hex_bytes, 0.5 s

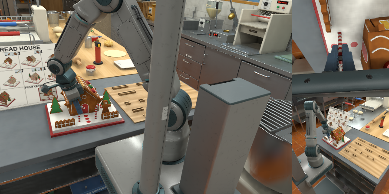R -246 521 840, 24 96 12, -44 -1 90, 7. Base. Camera 603, 4 46 89, 100 -8 0

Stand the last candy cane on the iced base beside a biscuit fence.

80E7FF82E800800800D24800800800
